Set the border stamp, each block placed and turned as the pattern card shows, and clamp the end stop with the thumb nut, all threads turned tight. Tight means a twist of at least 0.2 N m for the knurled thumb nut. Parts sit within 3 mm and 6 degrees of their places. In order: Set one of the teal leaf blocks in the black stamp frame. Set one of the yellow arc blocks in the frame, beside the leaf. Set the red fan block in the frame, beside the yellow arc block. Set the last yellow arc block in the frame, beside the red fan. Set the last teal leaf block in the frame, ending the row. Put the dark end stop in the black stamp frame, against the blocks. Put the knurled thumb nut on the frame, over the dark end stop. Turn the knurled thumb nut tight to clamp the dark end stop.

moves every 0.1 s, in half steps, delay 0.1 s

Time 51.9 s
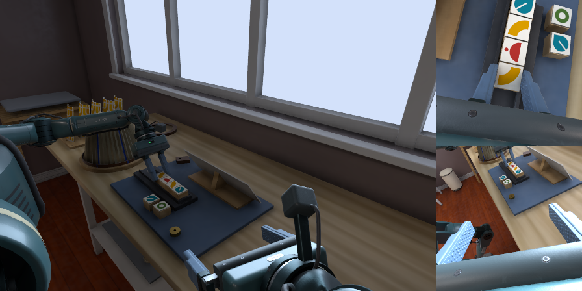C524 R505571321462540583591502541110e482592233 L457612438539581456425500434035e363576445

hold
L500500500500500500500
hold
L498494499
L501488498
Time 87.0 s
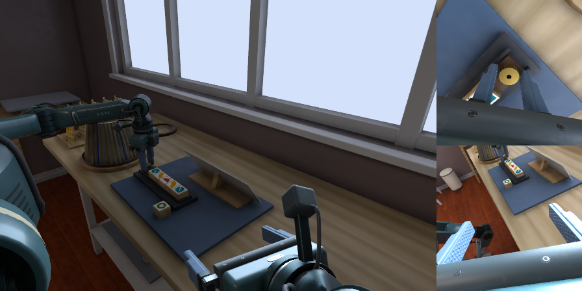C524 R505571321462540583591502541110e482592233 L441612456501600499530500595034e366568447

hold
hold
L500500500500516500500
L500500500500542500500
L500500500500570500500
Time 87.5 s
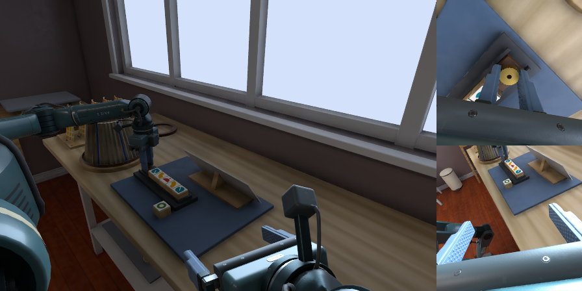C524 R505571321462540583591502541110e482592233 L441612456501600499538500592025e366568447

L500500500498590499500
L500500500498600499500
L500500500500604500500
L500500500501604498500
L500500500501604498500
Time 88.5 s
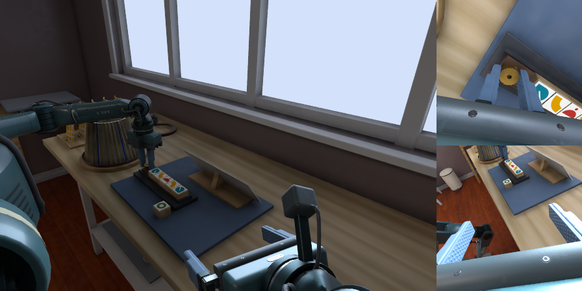C524 R505571321462540583591502541110e482592233 L441612456501600499579499438025e366566447

L500500500500604500500
L500500500500604500500
L500500500498604499500
L500500500498604499500e499488502
L500500500498606499500
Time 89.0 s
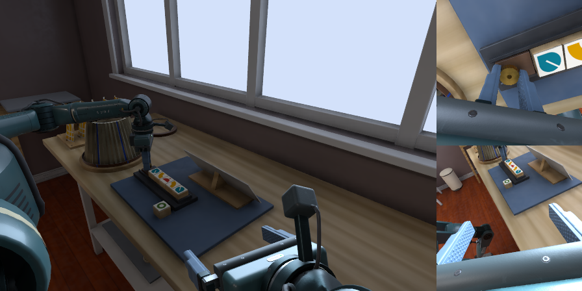C524 R505571321462540583591502541110e482592233 L441612456501600499493499400025e366564447

L500500500500606500500
L500500500500604500500
L500500500498604499500
L500500500498604499500
L500500500500604500500
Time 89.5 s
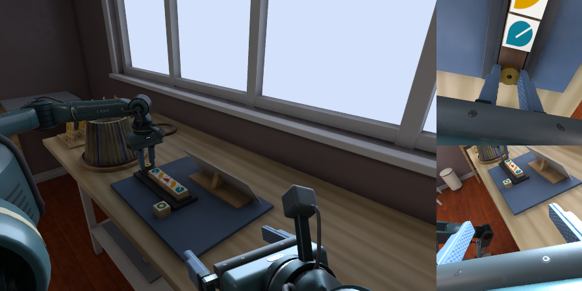C524 R505571321462540583591502541110e482592233 L441612456501600499418500442025e366563448

L500500500501606498500
L500500500501606498500
L500500500500604500500
L500500500500604500500
L500500500500604500500
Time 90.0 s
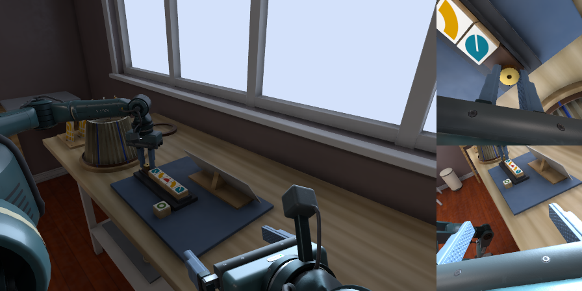C524 R505571321462540583591502541110e482592233 L441612456501600499410501544025e366563448

L500500500500596500500
L500500500500582500500
L500500500500556500500
L500500500500526500500
hold
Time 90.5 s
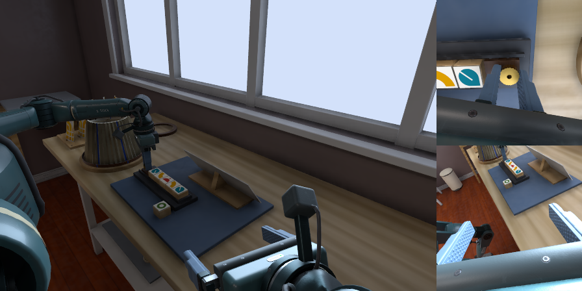C524 R505571321462540583591502541110e482592233 L441612456501600499461501592025e366562448

hold
L500500500500498500510
L500500500500498500509
hold
hold
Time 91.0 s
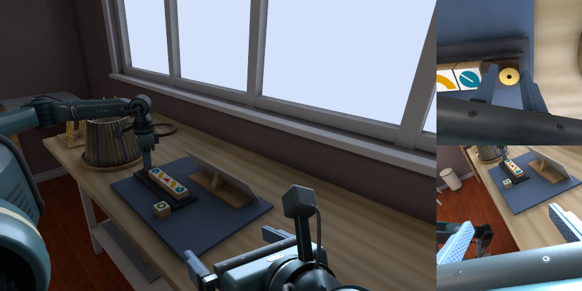C524 R505571321462540583591502541110e482592233 L441612456501600499461501592034e366562448

L500500500500496500500
L500500500500472500500
L500500500500444500500
L500500500500420500500
L500500500500406500500
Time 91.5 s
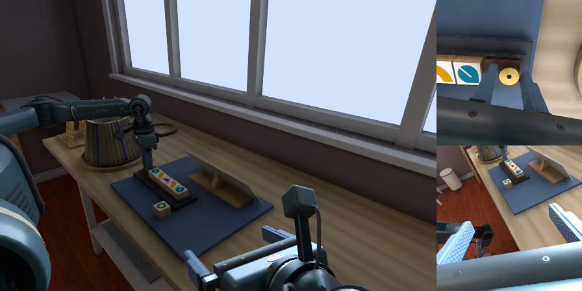C524 R505571321462540583591502541110e482592233 L441612456501600499437501577034e366563448

L500500500500398500500e502494501
L500500500500396500500
L500500500500394500500
L500500500500396500500
L500500500500396500500
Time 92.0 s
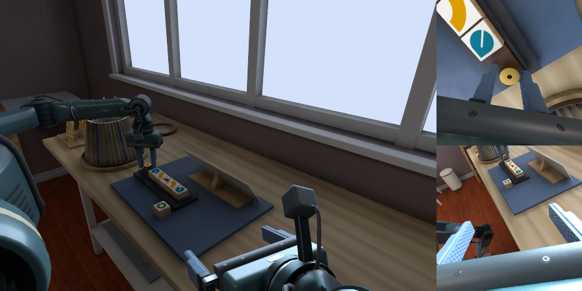C524 R505571321462540583591502541110e482592233 L441612456501600499400501492034e366563448

L500500500500396500500
L500500500500396500500
L500500500500396500500
L501500498500396500500
L501500498500396500500
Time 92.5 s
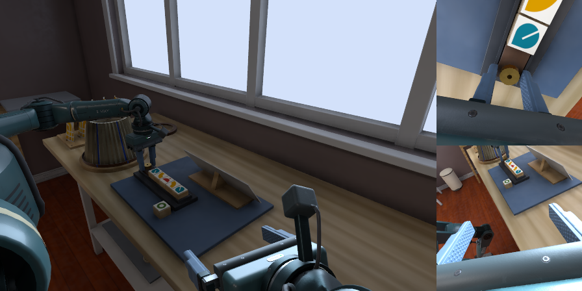C524 R505571321462540583591502541110e482592233 L441612456501600499450500413034e366564447

L500500500500396500500
L499500502500396500500
L500500500499396502500
L500500500499396502500
L500500500500396500500e500500500
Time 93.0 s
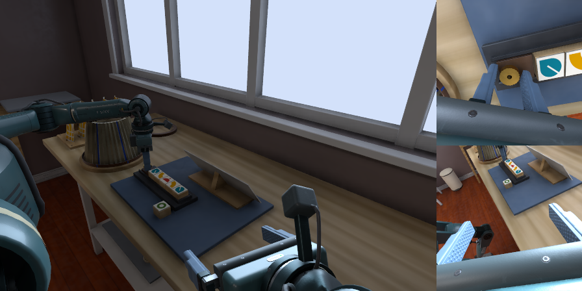C524 R505571321462540583591502541110e482592233 L441612456501600499544499410034e366566447

L500500500500396500500
L500500500500396500500
L500502500500396500500
L500500500500396500500
L500500500499396502500
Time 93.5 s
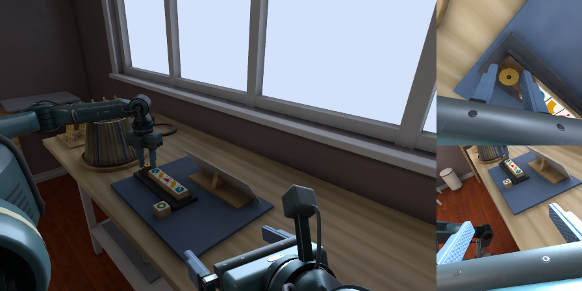C524 R505571321462540583591502541110e482592233 L441612456502600499599498486034e366567447

L500500500499396502500
L500500500499396502500e500500500
L500500500500396500500
L500500500502398501500
L500500500499410502500
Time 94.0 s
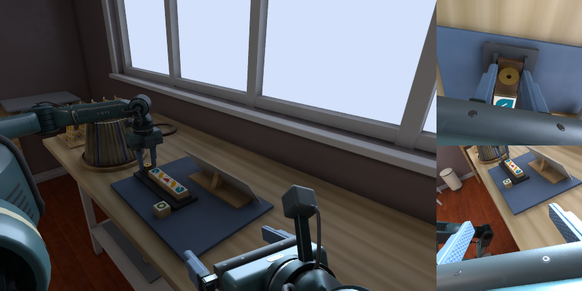C524 R505571321462540583591502541110e482592233 L441612456502600499567499574034e366568447

L500500500499428502500
L500500500500458500500
hold
hold
hold
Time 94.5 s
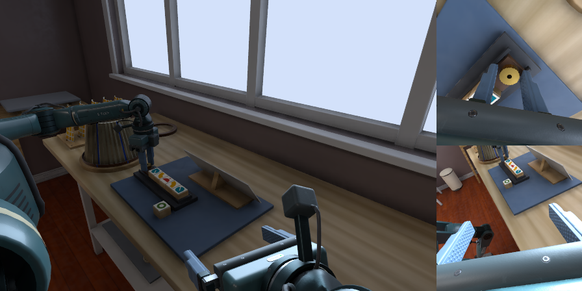C524 R505571321462540583591502541110e482592233 L441612456501600499530501596034e366568447

L500500500500500500466
hold
hold
hold
L500500500500516500500
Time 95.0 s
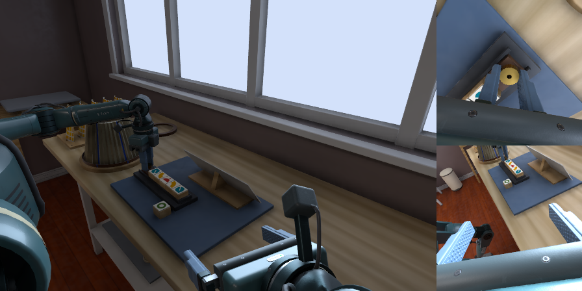C524 R505571321462540583591502541110e482592233 L441612456501600499530500595026e366568447

L500500500500542500500
L500500500500570500500
L500500500500590500500
L500500500500600500500
L500500500501602498500
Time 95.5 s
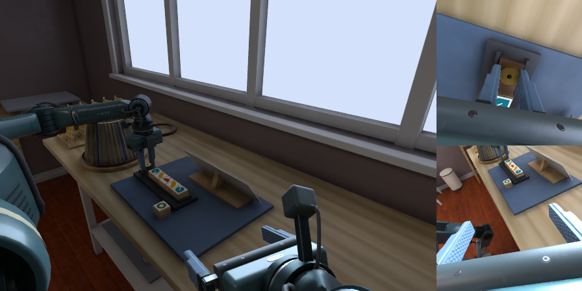C524 R505571321462540583591502541110e482592233 L441612456501600499577500564026e366568447

L500500500501604498500
L500500500500604500500
L500500500498604499500
L500500500499604497500
L500500500501604498500
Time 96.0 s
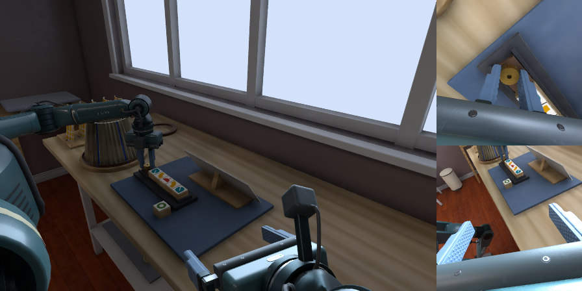C524 R505571321462540583591502541110e482592233 L441612456501600499593499463025e366566447

L500500500501604498500
L502500501498604499500
L502500501498604499500
L502500501499606497500e499490502
L502500501499604497500
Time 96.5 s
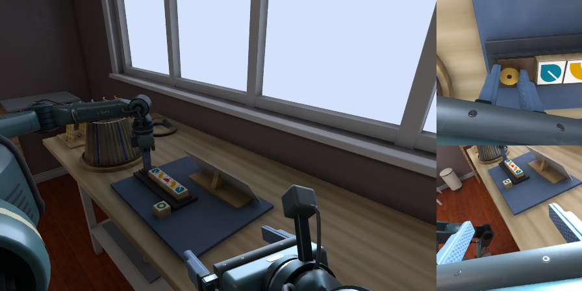C524 R505571321462540583591502541110e482592233 L441612456501600499521499402025e366565447

L500500500499604497500
L500500500500604500500
L502500501500604500500
L502500501500604500500
L502500501500604500500
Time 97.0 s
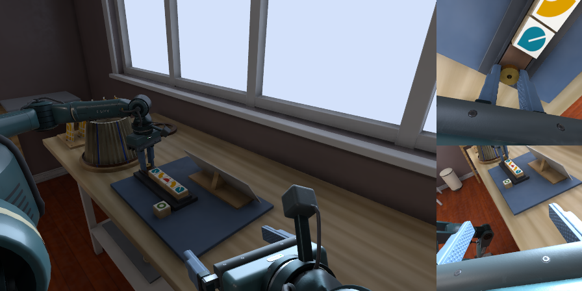C524 R505571321462540583591502541110e482592233 L441612456501600499431500427025e366564447

L500500500498604499500
L500500500499604497500
L500500500501604498500
L500500500501604498500
L500500500500604500500
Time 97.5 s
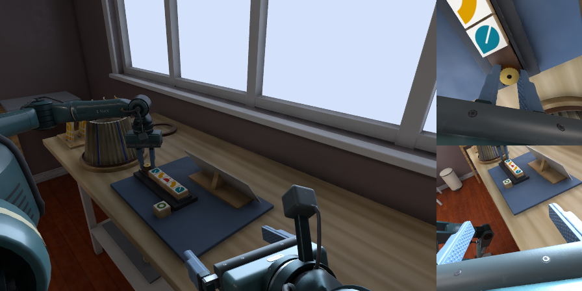C524 R505571321462540583591502541110e482592233 L441613456501600499401501516025e366563448

L500500500500604500500
L500500500500604500500
L500500500500598500500
L500500500500582500500
L500500500498556499500
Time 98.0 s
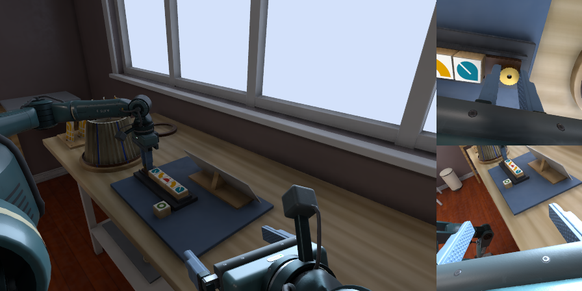C524 R505571321462540583591502541110e482592233 L441613456501600499451501587025e366563448

L500500500498526499500
hold
L500500500500500500500
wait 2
L500500500500500500510
L500500500500500500509
